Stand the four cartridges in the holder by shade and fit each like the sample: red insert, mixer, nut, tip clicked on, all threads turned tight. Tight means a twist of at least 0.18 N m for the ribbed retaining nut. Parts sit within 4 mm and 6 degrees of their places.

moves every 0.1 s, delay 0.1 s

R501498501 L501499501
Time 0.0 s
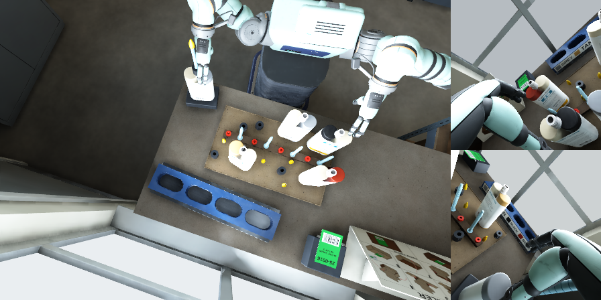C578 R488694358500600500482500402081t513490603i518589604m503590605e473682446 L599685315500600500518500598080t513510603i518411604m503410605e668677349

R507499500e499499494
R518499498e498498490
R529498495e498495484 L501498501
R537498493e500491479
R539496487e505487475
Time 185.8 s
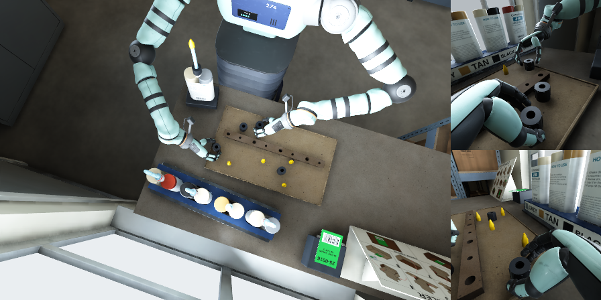C578 R494755307569567529539500408040t513513604i518565605m503565605e430707381 L539755330456582537565500576040t512487604i518435605m504434605e641694344

hold
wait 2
R500498502t500505500i500495500m500496500 Lt500495500i500505500m500505500
R501498503
R501498502500501500500m500496500 Li500505500m500505500
Rt500504500i500496500m500496500 Lt500496500i500505500m500505500
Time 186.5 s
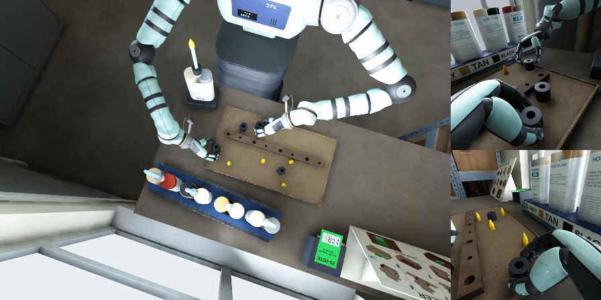C578 R494755307569567529539500408033t513517604i518561605m503562605e430707381 L539755330456582537565500576032t513483604i518439605m504439605e641694344

Ri500496500m500496500 Lt500496500i500505500m500505500
Rt500504500m500496500 Lt500496500i500505500m500505500
Rt500499500i500501500m500496500 Lt500498500i500502500m500501500
R500498502t500502500i500499500m500501500 L500497501t501492498i500504499m500501499
R500493502t501508498i500496499m500499499 L500492501t501486497i500507498m500503499
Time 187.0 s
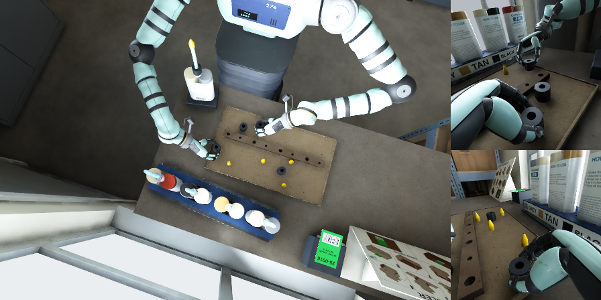C578 R494755307569567529538500408028t513518605i518559605m503558605e430707381 L539755330456582537565500576027t513482605i518443606m504443606e641694343

R500486501t501513497i500493498m500498499 L500486500t501486496i500508497m500504498
R500479501m500497499 L500481495500498500500t501486496i499510497m500506498e500486495
R499473500499502500500i499493499m500496499 L500476490500495500500t501486497e501483495
R499463499499504500500m500495499 L500469482500492500500e502482496
R498454499500506500500i499492499 L500463475500489500500e501480496
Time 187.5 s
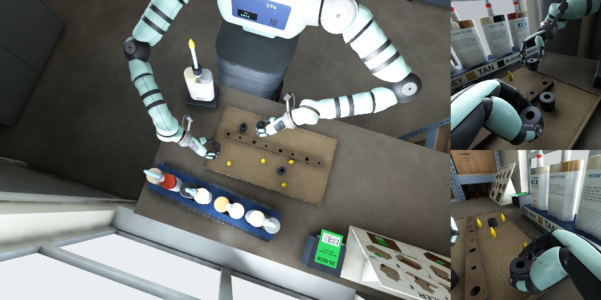C578 R494747306569567527537500407025t513521604i518558605m503559605e427702381 L539748328455582535562500579024t513480604i518443605m503443605e642688342

R497449498501507500500t500511498i500491498 L501460470500487500500
R497446497500508499500t500512498 L501459468500485500500
R497447497500509499500e488459500 L501459467500483500500
R497447496500510500500e491455500 L501459467499481500500
R497446495500511500500 L501460467499480500500
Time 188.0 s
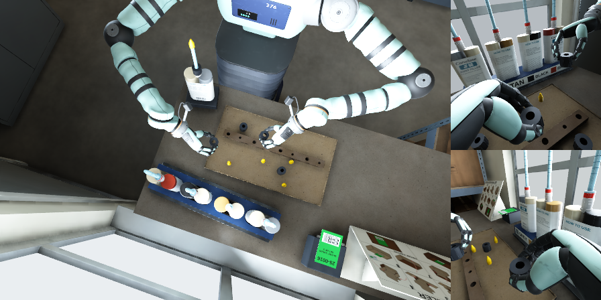C578 R493720304573567517524500403025t512520604i518557605m503558605e418682382 L539727310447582523539499592024t513480604i517443605m503443605e642677340

R496446494500511500500 L501460467499480500500
R495447493500511500500 L501461467500479500500
R495447491500511500500 L501461466500478500500
R494448489500512500500 L500461466499478500500
R493450486500512500500e508465500 L500461466499479500500
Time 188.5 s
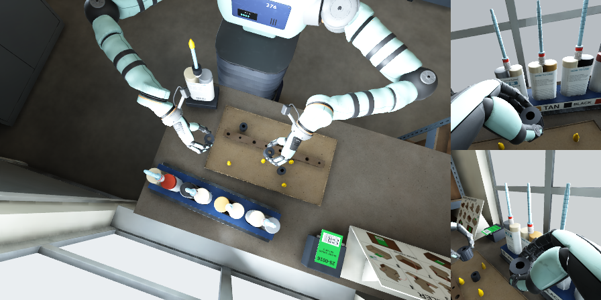C578 R490689299574567500500500400025t512520604i518557605m503558605e417655384 L540703289443582499497499600024t513480604i517443605m503443605e635668334

R491451482500512500500 L500462466499479500500
R489454478500511500500 L500462465499479500500
R486460472499511500500 L500462465499479500500
R484467467499511500500 L499463465500480499500
R482474462499510500500 L499463464500481499500
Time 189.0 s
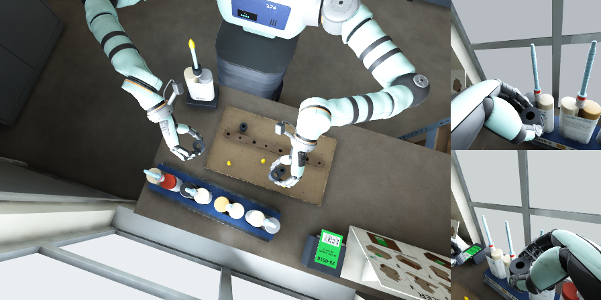C578 R484665285573567484479500402025t512520604i518557605m503558605e425643380 L541683268447582476458499591024t513480604i517443605m503443605e621660325

R480480458500510500500e527499475 L500463464499482500500
R481483458500509500500e532502471 L500464463499484500500
R483485462499507500500e534506471 L500465463499485500500
R487493472499506500500 L500470467499488500500
R491501482499504500500 L500477472499491499500
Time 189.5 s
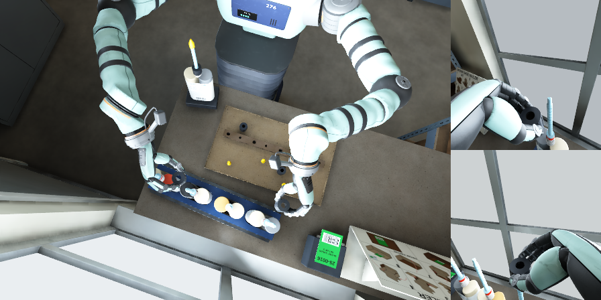C578 R475656264570566475466501406025t512520604i518557605m503558605e438643369 L541665249456582463434499576024t513480604i517443605m503443605e605653321

R495510491499503501500 L500489480499494499500
R498515497 L500499488
R500511501499501500500 L500501495498499500500
Rt502512497i499492498
R501499502500501500500
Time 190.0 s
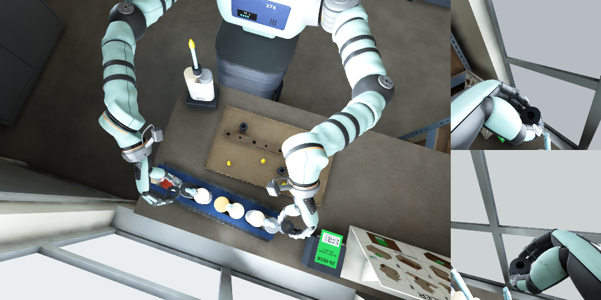C578 R472660258569566471461500408025t512520604i518557605m503558605e441646365 L541660238460582458427500569024t513480604i517443605m503443605e595650320

R501498502
Lt500486497i500509498
hold
hold
hold
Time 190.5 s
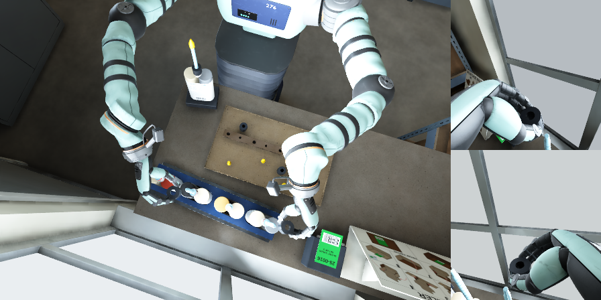C578 R472660258569566470460500408025t513520604i518557605m503558605e442646365 L541660238460582458427500569024t512480605i518444605m503443605e595650320

R501499504
hold
hold
R500498502
hold
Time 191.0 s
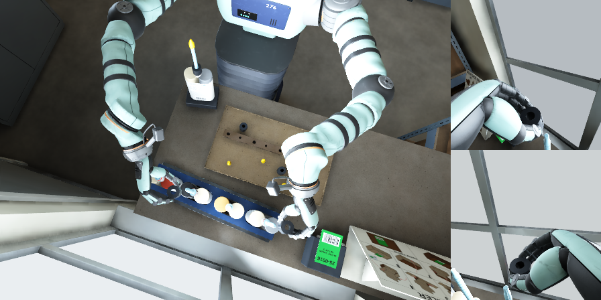C578 R472660258569566470460500408025t513520604i518557605m503558605e441646366 L541660238460582458427500569024t512480605i518444605m503443605e595650320

R504499503499500500500 L497499502502500499500
R511500505497500500500 L491499502504500498500
R515500506496500500500t500512497 L487499502505500497500
R514499506496500500500 L487499501504500496500
R511501506 L491500502503500497500
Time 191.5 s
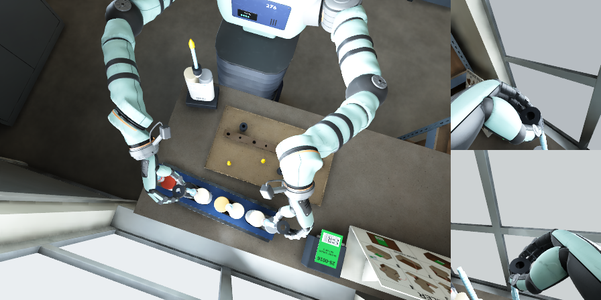C578 R477661259569565467460496408025t513520604i518557605m503558605e439645367 L538661238463585463427498569024t512480605i518444605m503443605e586649320

R506503504 L497503502
R502504502 L500504502t502485496
R501505502 L501505502
R501507502 L501507502
R500510502 L501511502
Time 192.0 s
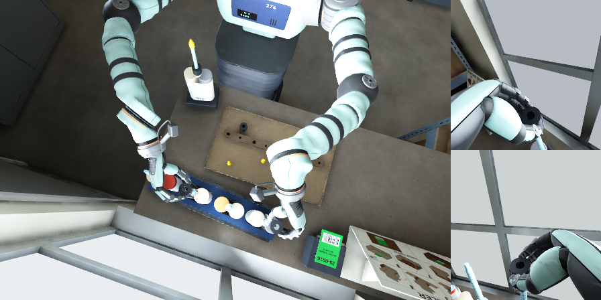C578 R479663260569565467460495408025t513520604i518557605m503558605e438645368 L536663238465587465427498569024t512480604i518443605m503443605e585650320

R500514502 L501514502
R500517502 L501517502
R501521502e499509498 L500521502
R501526502e499511497 L500526501e503511498
R500528501e499515497 L501528501
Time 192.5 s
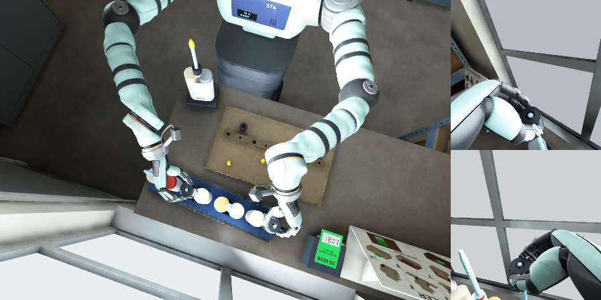C578 R479673260569565467460495408025t513520604i518557605m503558605e437648368 L536673238465587465427499569024t512480604i518443605m503443605e588655319

R501529502e500515495 L501529502
R501529502e500515497 L500529502
R500526502e501515495 L500527502
R500522502e501515496 L500522502
R501517503e501512497 L501517502
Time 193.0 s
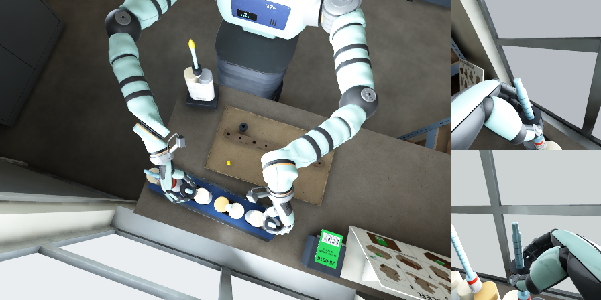C578 R479690260569565467460495408025t513520604i518557605m503558605e436656366 L536690238465587465427498569024t512480604i518443605m503443605e592663318

R501511503e502508497 L500510502
L500503502
R501499502
hold
hold
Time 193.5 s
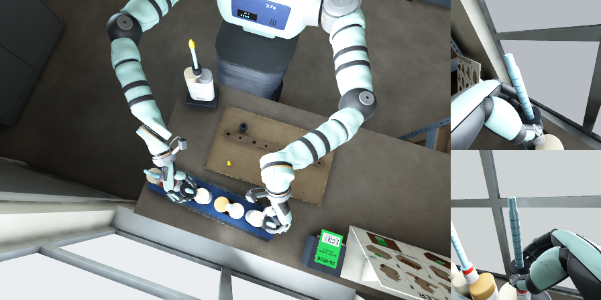C578 R479695260569565467460495408025t513520604i518557605m503558605e436657366 L536695238465587465427498569024t512480604i518443605m503443605e592664318

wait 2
L501497502
R501498503499500500500
hold
R501498502
hold
R501499502 L500499502
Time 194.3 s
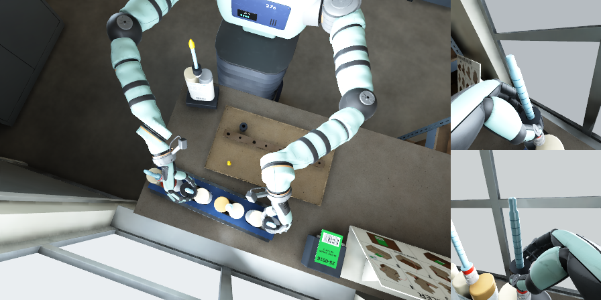C578 R479694260569564466460494408025t513520604i518557605m503558605e436657366 L536694238465587465427498569024t512480604i518443605m503443605e592664318

R501503503501500500500 L500503502
R501507503501500499500 L500507502499500499500
R501508502 L500509502
R500508502 L501509502
R500507502 L501507501
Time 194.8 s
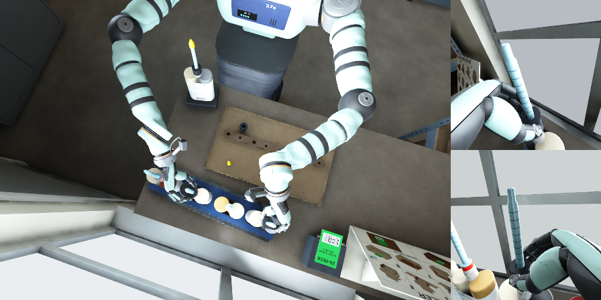C578 R479697260569564467460496408025t513520604i518557605m503558605e436659366 L536697238466587464427500569024t512480604i518443605m503443605e592666318

R501505502 L500504501
L500502502
R501501503t498511497m501495498
hold
hold
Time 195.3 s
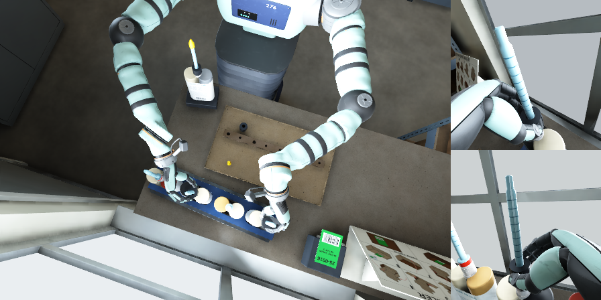C578 R479700260569564467460495408024t514521604i518558605m503558605e436660366 L536700238465587464427500569024t513480604i518443605m503443605e592667318

R501500502
R501499502
hold
hold
R501500502
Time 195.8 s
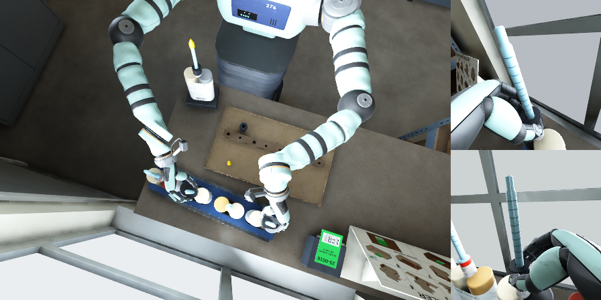C578 R479700260569564467460496408025t514521604i518558605m504558605e436660366 L536700238465587464427500569024t513480604i518443605m503443605e592667318

R501501502
R501502502t496511497
hold
hold
hold
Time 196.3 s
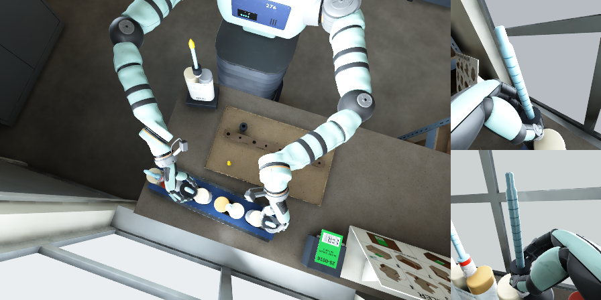C578 R479700260569564467460495408025t512520604i518557605m504557605e436660366 L536700238466587464427500569024t513480604i518443605m503443605e592667318

R502501501500505501500t500515497i499492498 L501499501500505500500t501484496i499511497
R501501503501511501500t500517496i499490497m500495499 L501499501500511500500t501481494i499513496m501507498
R502502504501512500500t501518496 L501499500500514500500
R502502504500512500500m500494498 L502499500500514500500
R501501503500514500500 L500499500500514500500
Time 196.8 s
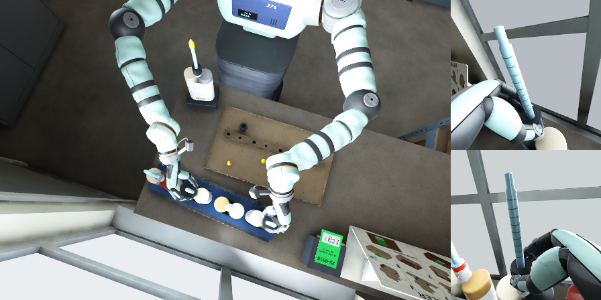C578 R479700260564565458448496415024t511521604i517557605m504558605e439652365 L536700238460587470439500579024t513480604i518444605m504443605e596668318

R502502502501523500500e504512495 L500499499500524500500
R503502503500535500500e515516487 L501499498500538500500
R505500503499540500500e523524483 L503499498500543501500
R506500502499538500500e531536480 L502499498500540501500
R503500502500526500500e526534485 L501499499499527501500
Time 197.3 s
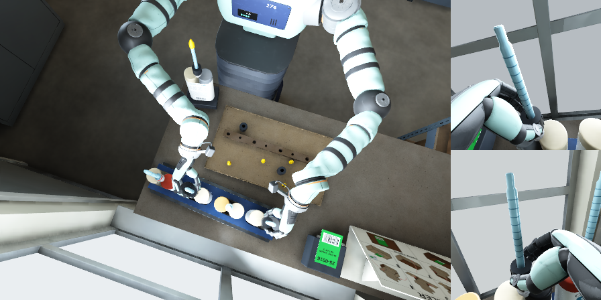C578 R480700260532564431411496455024t511521604i517557605m504558605e442660362 L536700238451587497494499600024t513480604i518444605m504443605e605671319

R501501502500512500500 L500499500499512501500
hold
hold
hold
Rt502515496i500490497e501506500 Lt500482495i499512496m500506498
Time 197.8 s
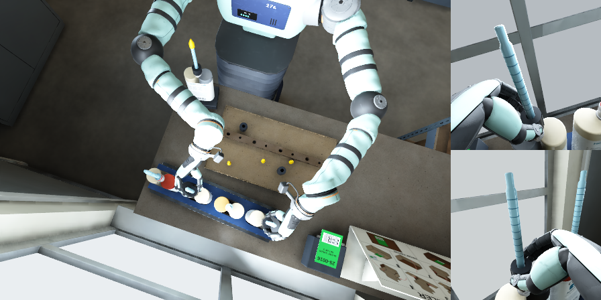C578 R480700261520564426405496470024t511521604i517557605m504558605e448668358 L536700238450587505511500599024t513480604i518443605m504443605e604673319

Rt501507499i500495499m500497500 Lt500492498i499505498m500503499
R500500501t500499500i499500500m500501500 Lt500501500i500499500m500499500
R500500501501497500500i499501500e498506501 L500499502501498499500
R499500500506484502500t500499500i500502500m500502500e487504506 L500499502501487499500t500501500i500499500m500498500
R497499499511470505500t500498500i500502500m500502500 L500499503500476499500t500502500i500498500m500498500
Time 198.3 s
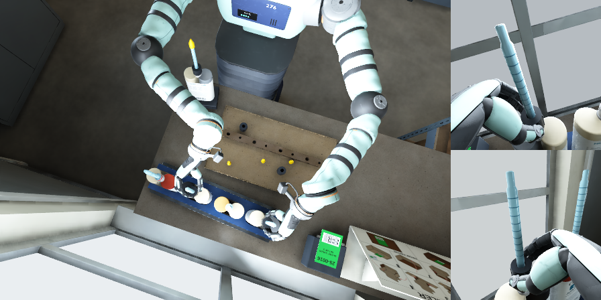C578 R480701260524566429406496465028t512519605i517559605m504560605e447670359 L536701238451587504507499600027t514482604i518441605m504442605e604673319

R497498499514461508500t500496500i500503500m500504500 L499498505499470499500t500504500i500497500m500496500
R497497499515457510500t499496500i500503500m500503500 L498498505500467498500t499504500i500495500m500496500
R497496498512457511500t500497500m500501500 L498499503500466499500t499502500
R498496497510460511500 L497499503500468499500m500498500
R500497498506473507500t501500500i500501500 L499499502500479499500t500499500
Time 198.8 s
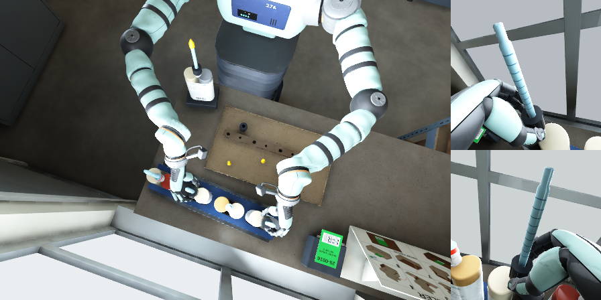C578 R479701260546586475455498411035t511515605i517563605m504563605e441667362 L536701238458588476451500587036t513486604i518436605m504437605e601668319

Rt501500500m500501500
R501498503500497501500 L500498502500498500500
hold
hold
hold
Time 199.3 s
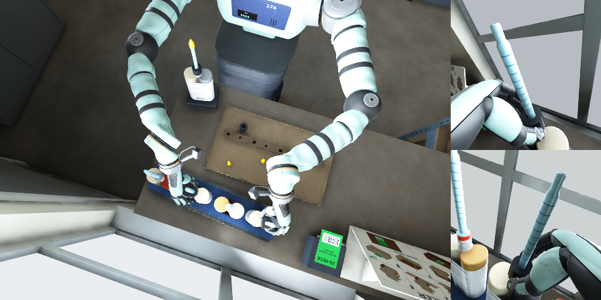C578 R479701260545588486471500404036t512515605i517563605m504564605e444668360 L536701238462588471440501580036t513485604i518436605m504436605e596667318

hold
R500499501
L500500502
hold
hold
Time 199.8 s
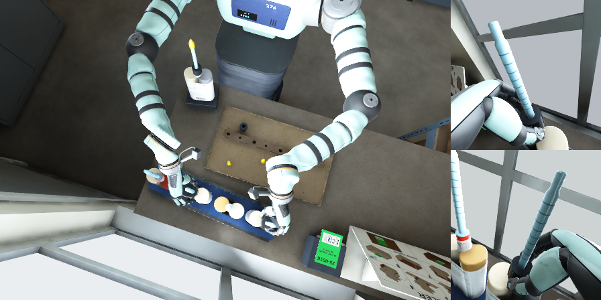C578 R479701260545588486471500404036t512515605i517563605m504564605e445668360 L536701238462588471440500580036t513485604i518436605m504436605e596667318

R499499502
hold
Rt500505500i500495500m500496500 Lt500496500i500504500m500505500
R500498502500501500500t500511500i500490500m500490500 Lt500490500i500510500m500510500
Rt501503500i500499500m499500500 L500498501500501500500t500497500i500502500m500501500
Rt501506498i500499499m500501499 Lt500492498i499504499m500500499
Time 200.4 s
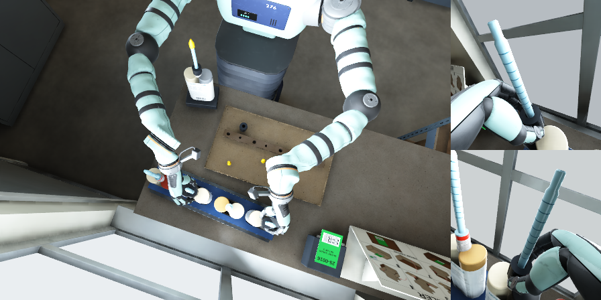C578 R479701260545588486470500405027t512519605i517558606m504558605e445668360 L536701238462588471440500580026t513481605i518442606m504442606e596667318

Rt501513497i500494498m500500499 Lt501485496i499507498m500502498
Rt501516495i500490497m500496499 Lt501482495i499509497m500504498
R501498502499505500500m500497499 L501498501500505500500t502482495i500512497m500506498
R501498504499518500500t502516496i499486497m500494499 L501498501500518500500
R501498505500531500500 L502499500501530500500
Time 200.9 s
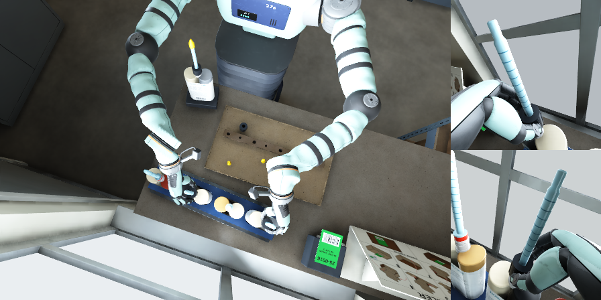C578 R479702260544588483464500407024t512522604i518559605m503560604e444666360 L536701238460588475446500584024t513479604i518442605m504442604e599668318

R501499505501539500500t502516496 L502499499501539500500m500505499
R502499504500542500500t502517495 L501499498500543500500t501482495
R501498503500541500500e537490487 L501498498499540501500
R500498503500532500500 L500498498499532501500
R500498503500517501500 L499498500499517501500
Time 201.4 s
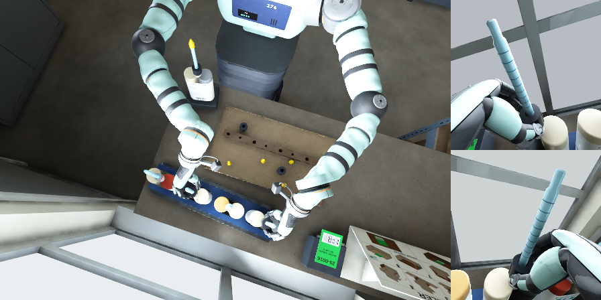C578 R479701260522588458412500453024t512521604i518558605m503558605e456660356 L536702237454588507513499599024t513479604i518442605m503443605e601673319

hold
R499498503500501500500
hold
hold
hold
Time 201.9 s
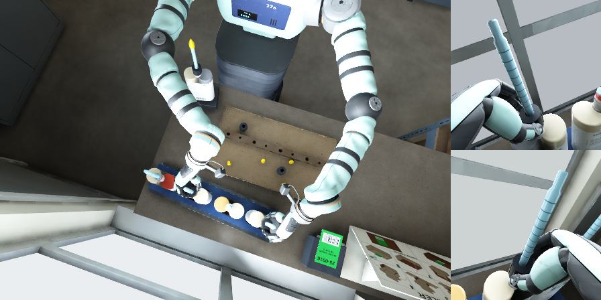C578 R479702260518588457408500461024t512521604i518558605m503558605e458660356 L536702237454588510522500597024t514479604i518442605m503443605e600673319

L500497503
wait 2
Rt503515496i500490497 Lt500485496i499510498m500504499
Rt501506499i500496499m500498500 Lt500494499i500504499m500502500
Rt500499500i500501500m500501500 Lt500501500i500499500m500499500
R499498502500497500500 L500497502500497500500t500501500
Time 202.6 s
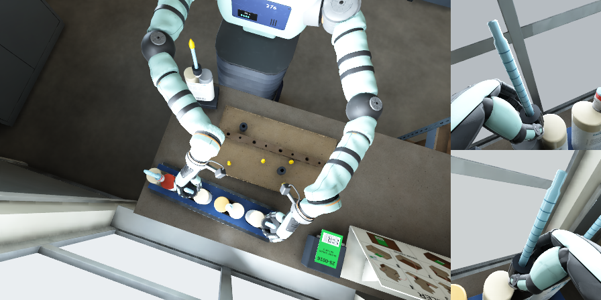C578 R479702260518588457408500461026t512520604i518559605m503559605e458660356 L536701238454588510522500598026t513480605i518441605m503442605e601673319

R498499501500484500500t500499500i500502500m500502500 L500497503500485499500t500501500i500498500m500498500
R498499501500470499500t500499500i500502500m500503500 L499498505500470499500t500501500i500498500m500497500
R497499501500459499500t500497500i500504500m500504500 L498498506500460500500t500503500i500496500m500496500
R497498501500453500500t499496500m500502500 L497498506500454500500i500498500e487485498
R497498500499454500500t500497500m500501500 L497498505500455500500t500503500
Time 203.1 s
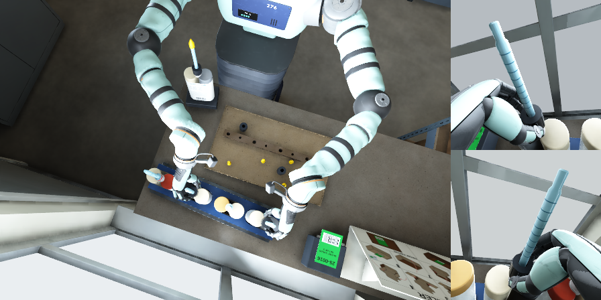C578 R479702260536589471437501422032t512517604i518562606m503562605e447662359 L536701238455588488474499597032t513483605i518438605m503438605e604669319

R498498499499460499500m500501500 L499497503499460500500i500499500m500499500
R500497500499476499500t501500500 L500497502499476500500t500501500
R502498502499492499500t501500500
R502498503
hold
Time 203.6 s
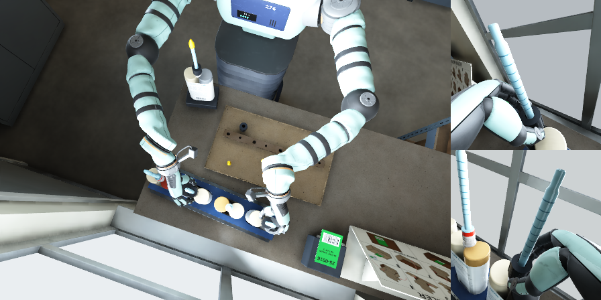C578 R479702260546588490479500402036t512515604i518563606m503563605e445669360 L536701238465588468433500575036t513485605i518436605m503437605e594665318

hold
Lm500499500
L499500501
L499500501
hold
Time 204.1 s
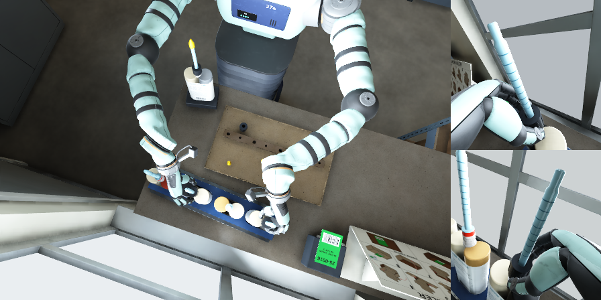C578 R479702260546588490479500402036t512515604i518563606m503564605e445669360 L536701238465588469434500575036t513485605i518436605m503436605e594666318

hold
Rt500503500i500497500m501498500 Lt500497500i500503500m500502500
Rt500509500i500494500m501492500 Lt500491500i500508500m500508500
Rt500510500m500490500 Lt500496500i500504500m500504500
Rt500504500m500495500 Lt500494499i500504499
Rt501503499i500496499m500500499 Lt501488497i499507498m500502499
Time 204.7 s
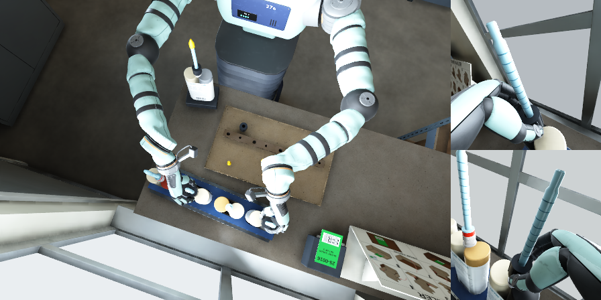C578 R479702260546588490479500402026t512520605i518560606m503558606e445669360 L536701238465588468434500575027t513481605i518441605m503441605e594666318

R501498502500503500500t501511497i499492498m500498498 L500498502500503500500t501481494i499511497m500504498
R501498503500516500500t502518495i499488497m500495498 L501498501500515500500t501485496i499509498m500503499
R502498505500530501500t502519494i499487496m500494498e499481501 L502498500500530500500t501488497m500504499
R503499505500541501500t502519494i499486496m500494498e510477498 L503498500500541500500t501487497i500510498
R503499504500546500500 L502499499500547500500t501485496i500511497m501505499
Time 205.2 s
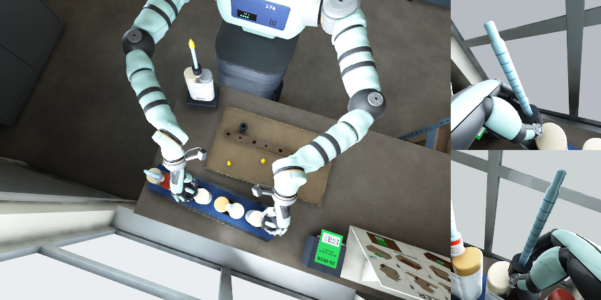C578 R479702261538588473442500418024t512522604i518559605m503558605e445662360 L535702238456589485468500595024t513478604i518442605m503441604e602667319

R503498503500545500500 L502499499500545501500t501483495i500512497m501506499
R503498503499540500500i500486496 L501498499499539501500
R502498503499524500500 L499498500499524501500
R500498503500508500500
hold
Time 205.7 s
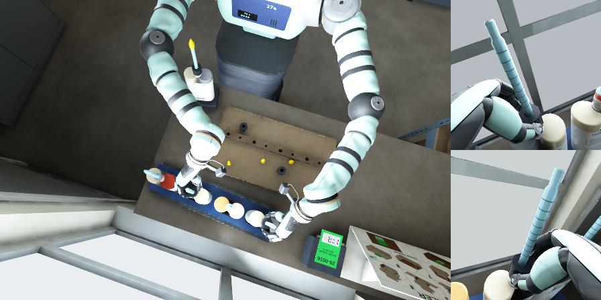C578 R480702261518588456408500461024t511522604i518558605m503558605e458659356 L536702238454588510522500597024t514478604i519442605m504442605e601672319

hold
L500498502
hold
hold
R500497503
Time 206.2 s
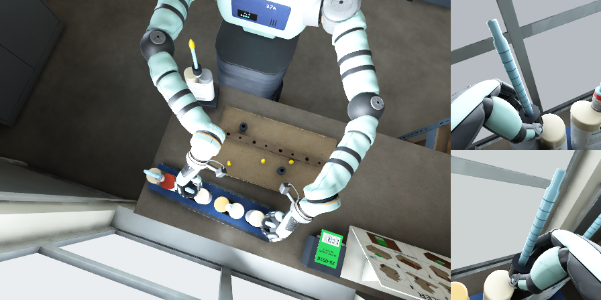C578 R480702261518588457408500461024t511522604i518558605m503558605e458659356 L536702238454588510522500597024t514478604i519442605m504442605e601672319

Rt504518494m501493498 L500498502500501500500
hold
R499497502
hold
Rt502509498i499493498m500497499 Lt500491498i499506499m500503499
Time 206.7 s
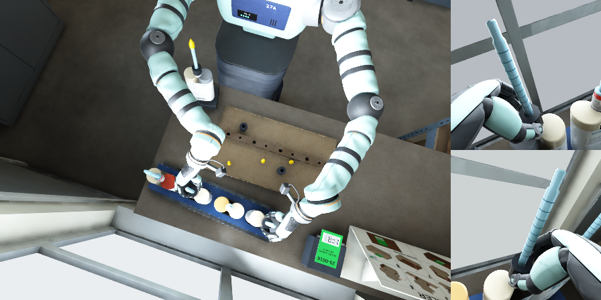C578 R480702261518588457408500461024t512522604i518558605m504558605e458659356 L536702238454588511523500597024t514478604i519442605m504442605e601672319

Rt499500500i499500500m499500500 L500498502500499500500t500499500i500500501m500501500
Rt500499500i500501500m500501500 Lt500501500i500499500m500499500
Rt500499500i500502500m500502500 Lt500501500i500498500m500498500
R499498502500492500500t501499500i501502500m500502500 L500498503500492500500t500501500i500498499m500497500
R498499501500477500500t500498500i500502500m500503500 L500498504500477499500t500502500i500497500m500497500
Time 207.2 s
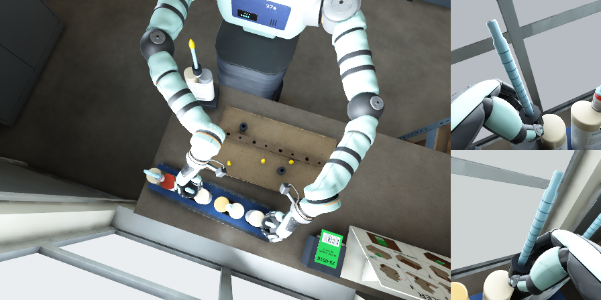C578 R480701261520588458410500456029t511520604i518562606m503561605e456659356 L536702238454588508517500598029t514481605i519440605m503440605e602672319

R497499501500464499500t500496500i500503500m500503500 L499498505500464499500t500503500i500497500
R496498500500455499500 L498498505500456500500i500498500
R496498499500453500500i500501500 L498498504499454501500t500502500m500499500
R496498498499457500500t501498500 L498498503499456500500t499502500
R498498499499468499500 L499498503500468500500i499499500m500499500
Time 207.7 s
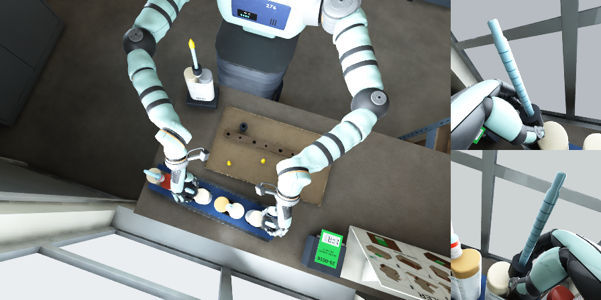C578 R479701261542589481459500409035t511516604i518564606m503564605e444664360 L536702238459588477451500587034t514484605i519437605m503437605e601666319

R500499500499485499500 L500498502500485500500
hold
L502498503
R501498503500500500500t501500500 L501498503
hold
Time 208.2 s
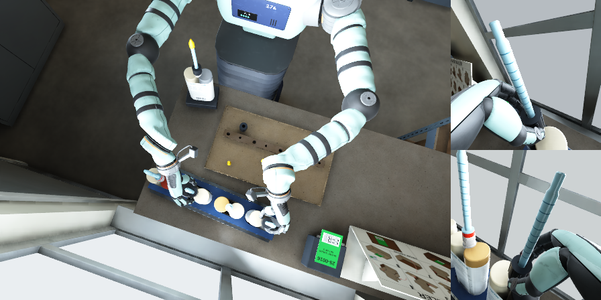C578 R479701260546588490479500402036t512515604i518564606m503564605e445668360 L536701238465588468433500575036t513485605i518436605m503437605e594665318

hold
hold
hold
L501498502
hold
hold
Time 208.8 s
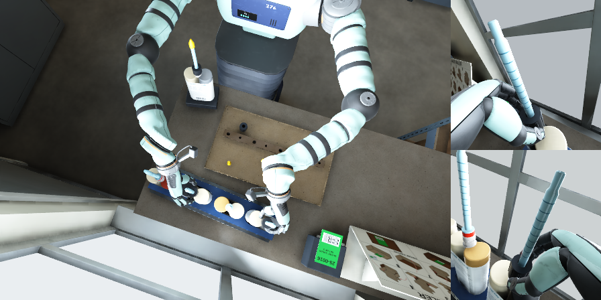C578 R479701260546588490479500402036t513515604i518564606m503564605e445668360 L536701238465588468433500575036t513485605i518436605m503436605e594665318

hold
Rt500505500i499493500m500494500 Lt500494500i500506500m500505500
R500498502t500511500i499489500m500489500 Lt500489500i500511500m500511500
Rt500504500i500496499m500499500 Lt500495500i500503500m500501500
Rt501510498i500494498m500498499 Lt501489497i500505498m500501499
Rt501517495i500490496m500496497 Lt501482495i499509497m500502498
R500498502500503500500t501518495i499489497 L501498501500503500500t501482494i499511497m500504498
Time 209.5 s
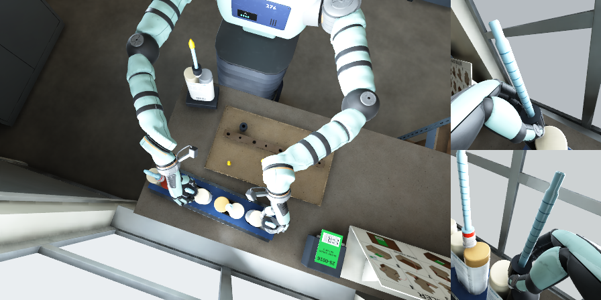C578 R479701260546588490479500402026t513520604i518559605m503559605e445668360 L536701238465588469433500575026t513480605i518441605m503441605e594665318

R500498503500516500500t501518495i499487497m500494498e498489501 L502498500500516500500t501482495i499513497m500506499e512500501
R502498505500530500500 L502498500500530500500
R503498505500541500500t501516496i500489497 L503498499500541500500
R503499504500546500500t502518495i500488497 L503498498500546500500
R503499503500545500500 L502498497499545501500
